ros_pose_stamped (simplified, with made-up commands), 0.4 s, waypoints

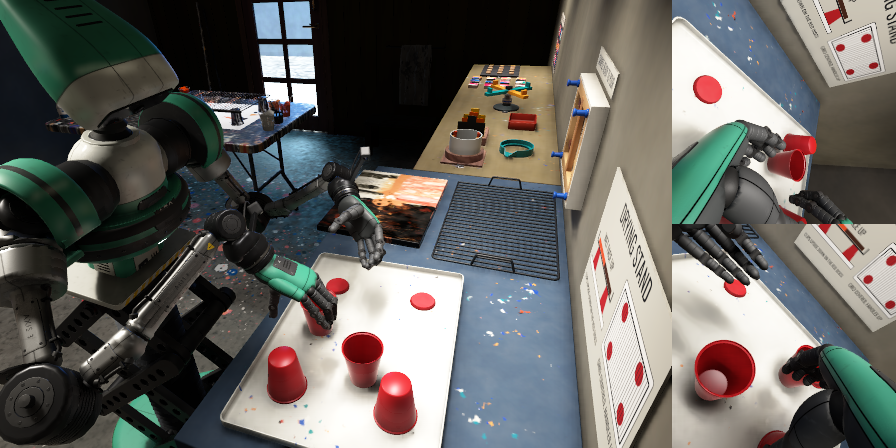R 454 -91 934, -1 -1 -100, 98 21 -1, 88, tips 15 -5 125, 21 98 126, 4 99 125, -12 99 121, -28 99 105. L 517 59 1001, -1 -100 -1, -82 0 57, 88, tips 15 5 124, 21 -98 126, 4 -98 125, -12 -99 122, -27 -95 107. Base. Camera 723 -619 1480, -29 80 -52, 95 31 -5
right_pose: {position: {x: 0.4540, y: -0.0909, z: 0.9342}, orientation: {x: -0.629, y: -0.777, z: 0.006, w: 0.001}}
right_gripper: {position: 0.0884}
right_thumb: {thumb_x: 0.0152, thumb_y: -0.0051, thumb_z: 0.1246}
right_index: {index_x: 0.0213, index_y: 0.0980, index_z: 0.1257}
right_middle: {middle_x: 0.0037, middle_y: 0.0986, middle_z: 0.1250}
right_ring: {ring_x: -0.0125, ring_y: 0.0990, ring_z: 0.1213}
right_little: {little_x: -0.0282, little_y: 0.0986, little_z: 0.1054}
left_pose: {position: {x: 0.5169, y: 0.0586, z: 1.0006}, orientation: {x: 0.628, y: -0.331, z: 0.324, w: 0.625}}
left_gripper: {position: 0.0881}
left_thumb: {thumb_x: 0.0148, thumb_y: 0.0049, thumb_z: 0.1245}
left_index: {index_x: 0.0213, index_y: -0.0984, index_z: 0.1257}
left_middle: {middle_x: 0.0036, middle_y: -0.0981, middle_z: 0.1255}
left_ring: {ring_x: -0.0124, ring_y: -0.0986, ring_z: 0.1220}
left_little: {little_x: -0.0270, little_y: -0.0951, little_z: 0.1069}
base: {forward: 0.0000, left: 0.0000, turn_left: 0.000}

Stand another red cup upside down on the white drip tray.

right_pose: {position: {x: 0.4593, y: -0.0173, z: 0.9322}, orientation: {x: -0.551, y: -0.834, z: 0.002, w: 0.003}}
right_gripper: {position: 0.0883}
right_thumb: {thumb_x: 0.0153, thumb_y: -0.0050, thumb_z: 0.1247}
right_index: {index_x: 0.0212, index_y: 0.0980, index_z: 0.1257}
right_middle: {middle_x: 0.0038, middle_y: 0.0987, middle_z: 0.1258}
right_ring: {ring_x: -0.0124, ring_y: 0.0985, ring_z: 0.1216}
right_little: {little_x: -0.0281, little_y: 0.0984, little_z: 0.1058}
left_pose: {position: {x: 0.5169, y: 0.0588, z: 1.0006}, orientation: {x: 0.628, y: -0.331, z: 0.324, w: 0.625}}
left_gripper: {position: 0.0879}
left_thumb: {thumb_x: 0.0148, thumb_y: 0.0047, thumb_z: 0.1245}
left_index: {index_x: 0.0212, index_y: -0.0985, index_z: 0.1257}
left_middle: {middle_x: 0.0036, middle_y: -0.0983, middle_z: 0.1255}
left_ring: {ring_x: -0.0124, ring_y: -0.0988, ring_z: 0.1220}
left_little: {little_x: -0.0279, little_y: -0.0987, little_z: 0.1050}
